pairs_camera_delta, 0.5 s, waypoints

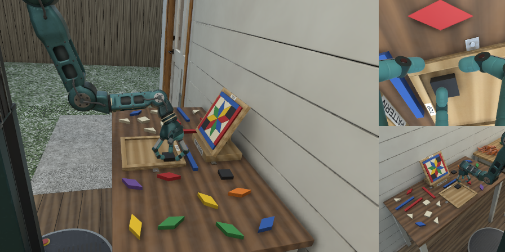R -79 127 1044, -9 91 41, -87 -27 41, 51, tips 0 -34 140, 29 17 139, -29 17 139. Base. Camera 1431, 9 -90 -42

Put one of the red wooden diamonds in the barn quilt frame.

position x=+4 y=+55 z=-56 rotation rx=+0.1 ry=-0.2 rz=-0.3 grip=-10 thumb thumb_x=+0 thumb_y=+3 thumb_z=-1 index index_x=-7 index_y=-4 index_z=-5 middle middle_x=+6 middle_y=-4 middle_z=-5
